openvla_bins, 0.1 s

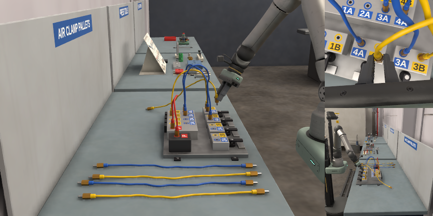R 242 -46 1545, -50 86 11, -29 -28 91, 15. Base. Camera 552, -2 -95 -30

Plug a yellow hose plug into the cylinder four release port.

121 136 128 126 125 132 2 128 128 128
